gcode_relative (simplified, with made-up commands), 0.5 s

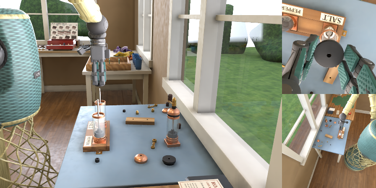R 493 -45 1038, 0 0 -100, -7 100 0, 46. Base. Camera 711 -1111 1310, -3 95 -30, 100 4 1

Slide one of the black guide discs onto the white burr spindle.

G91 G1 X-0.7 Y0.0 Z-33.8 A0.0 B0.0 C0.0 S36.7
